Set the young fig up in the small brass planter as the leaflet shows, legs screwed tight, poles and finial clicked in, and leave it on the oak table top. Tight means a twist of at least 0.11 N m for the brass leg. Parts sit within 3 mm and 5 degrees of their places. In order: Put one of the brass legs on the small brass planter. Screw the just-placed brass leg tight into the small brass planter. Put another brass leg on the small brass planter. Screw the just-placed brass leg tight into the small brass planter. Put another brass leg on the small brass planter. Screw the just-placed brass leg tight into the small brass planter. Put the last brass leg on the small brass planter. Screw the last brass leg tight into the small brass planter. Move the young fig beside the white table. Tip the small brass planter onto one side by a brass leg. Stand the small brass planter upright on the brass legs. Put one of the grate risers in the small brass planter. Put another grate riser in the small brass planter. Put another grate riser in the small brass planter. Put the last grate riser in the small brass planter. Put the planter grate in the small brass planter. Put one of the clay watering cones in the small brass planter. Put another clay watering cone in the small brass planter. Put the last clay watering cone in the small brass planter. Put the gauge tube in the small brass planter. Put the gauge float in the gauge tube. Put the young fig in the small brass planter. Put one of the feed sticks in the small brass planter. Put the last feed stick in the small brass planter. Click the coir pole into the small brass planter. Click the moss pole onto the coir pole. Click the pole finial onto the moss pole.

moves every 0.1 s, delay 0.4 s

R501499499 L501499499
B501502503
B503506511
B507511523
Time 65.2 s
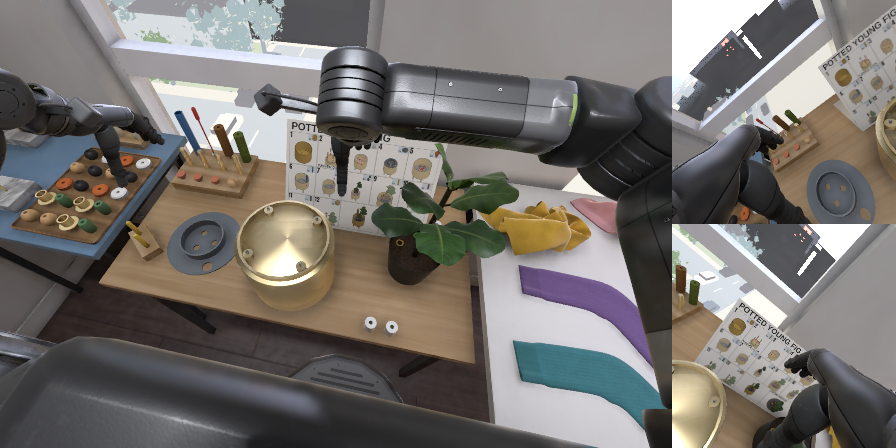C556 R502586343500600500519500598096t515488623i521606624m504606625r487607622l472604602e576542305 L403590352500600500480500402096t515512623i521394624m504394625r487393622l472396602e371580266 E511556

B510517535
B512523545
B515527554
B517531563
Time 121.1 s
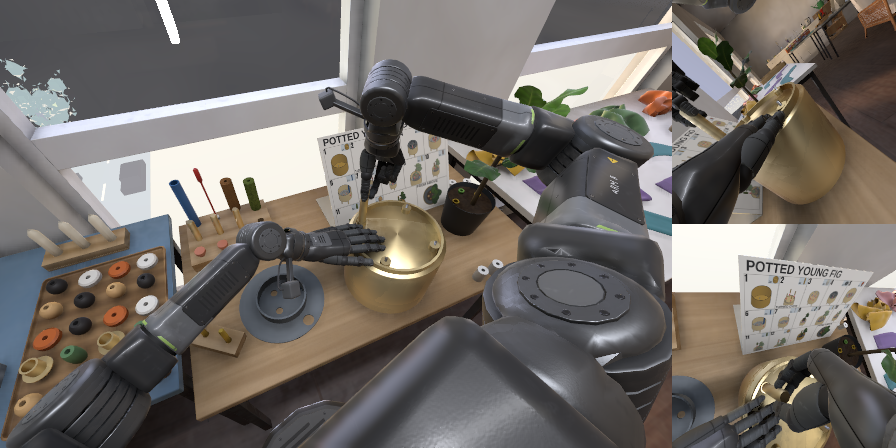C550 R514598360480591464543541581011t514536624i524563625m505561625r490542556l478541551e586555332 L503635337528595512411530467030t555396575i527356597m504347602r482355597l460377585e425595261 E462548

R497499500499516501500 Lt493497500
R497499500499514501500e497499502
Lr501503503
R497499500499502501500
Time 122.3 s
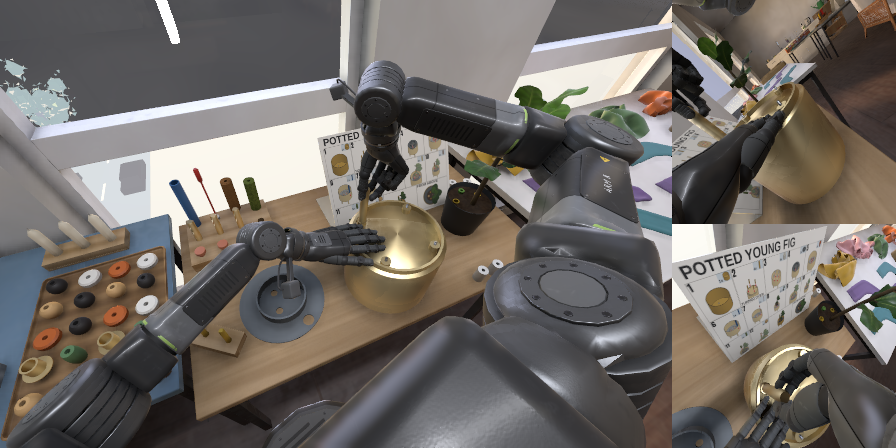C550 R514598360468592475570540559011t513536624i523563625m505561625r490542556l478541551e585556334 L503635337528595512411530467030t555396574i526357597m504347602r482354597l460377585e425595261 E462548

Li500501499
Li500501499
Li501500498
R498499501499501501500t505517494i498488496m500493497 Li501499497
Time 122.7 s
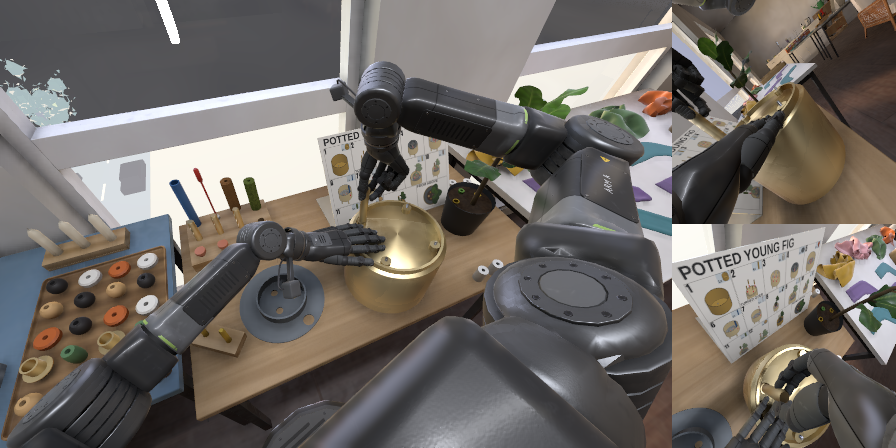C550 R514598360469592476570539559011t514536624i524563625m506561625r490542556l478541551e585556334 L503634337528595512411530467029t555396575i526357598m504347602r482356597l460377585e425595261 E462548

R497499501497503501500t500502500i500499500m500499500 Li501499496
R496499501497500502500t500499500i500501500m500501500 Li501498495
R496499501498490501500t501499500i499501500m500502500 Li501497494m503519517
R496500501499478501500t501498500i499501500m500502500 Li500500501
R496500502499467500500t501498500i500502500m501502500 Li499500502
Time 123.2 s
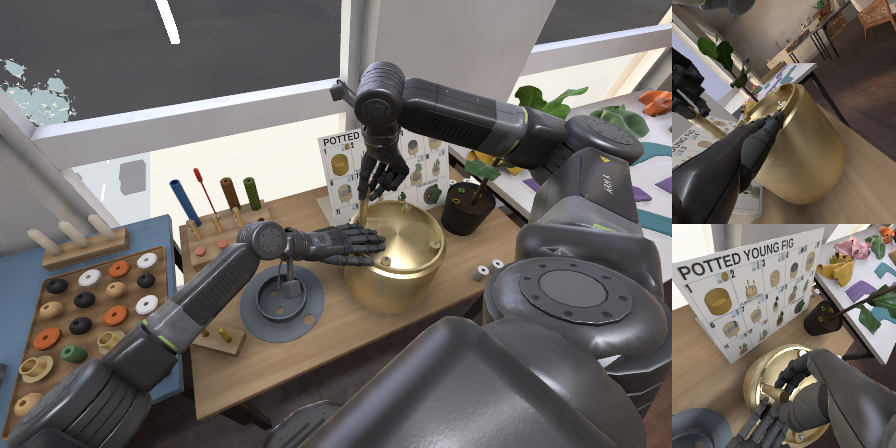C550 R514598360468592476571540558012t514535624i524563625m505561625r490542556l478541551e585556334 L503634337528595512411530467030t555396574i527356597m504347602r482355598l460377585e425595261 E462548

R496500501500461500500t501493500i500505500m501506500r500498502l500499502 Li499502504m503519517
R496500501500458500500i500505499m501506500r500499504l501498505 Li500502503
R497500500500461500500i500502500m501505500l500499504 Li500502502
R498500500500469500500i500498500m501501500r500499506 Lt493497500i500501500
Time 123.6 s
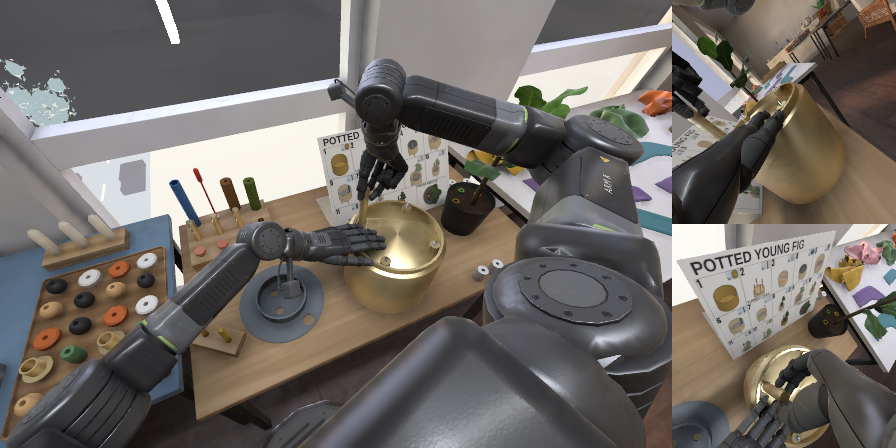C550 R514598360473591468558542569017t514533624i524566626m505564625r490542556l478541551e586555333 L503635337528595512411530467031t555396574i527354593m504346602r482355597l460377585e425595261 E462548

R499499500500480501500i500497500m500498500l500500502 Lt492497500i500501501
R499499500500491501500t500499500r500499504 Lm502520516
Rm500498500r500500502 Lt493498500i500501502
Rl500500502 Lt493498500
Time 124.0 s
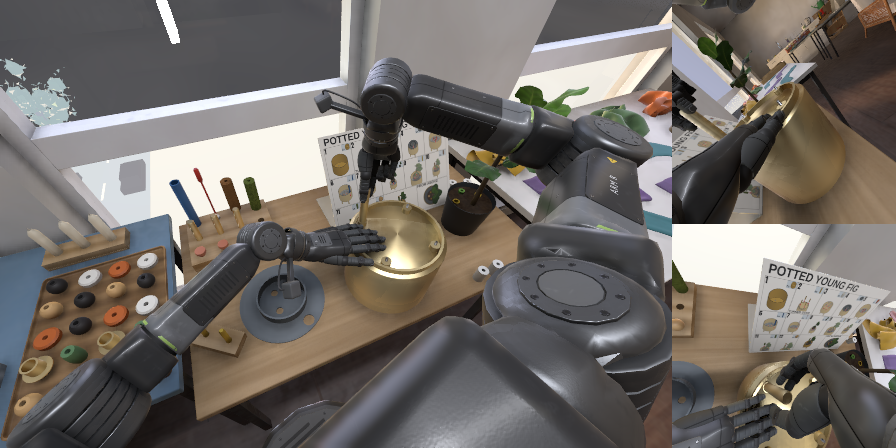C550 R513598360494591458513542590029t515527624i524571625m506571625r490541560l478540555e587555332 L503635337528595512411530467030t556396574i527356596m505346602r483355597l460377585e426595261 E462548

Rr500500501 Lm502521518
Rt500502500i500498500m500498500l501499502 Lt492498501i500501501
R499500500500497500500t500504500i500495500m500495500
R499500500500495500500t500504500m500499500 Lr499501501
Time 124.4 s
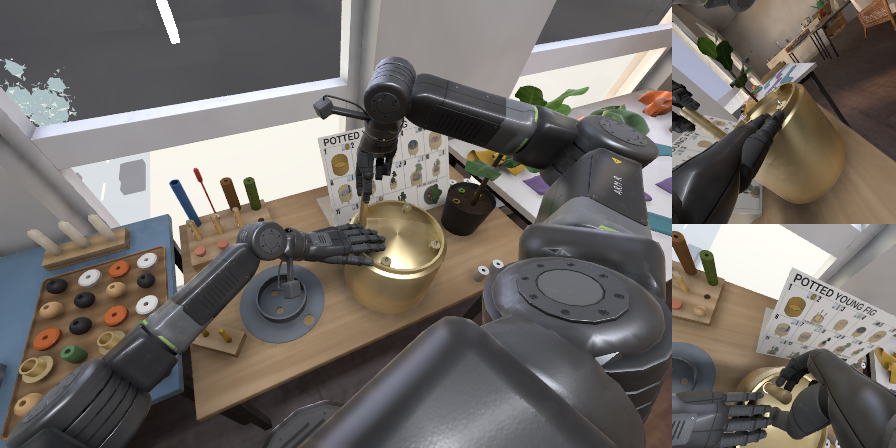C550 R513598360499591458501542591027t515526624i524568625m506568625r490540565l478540557e588555332 L503635337528595512411530467030t556396574i527356596m505346601r483355597l460377585e426595261 E462548

R499500500500496500500t500504500i500495500
Rt500504500i500495500 Li500502502m502522518
Rt500504500i500501500m500501500 Lm502522519
R500499499t500504500i500501500
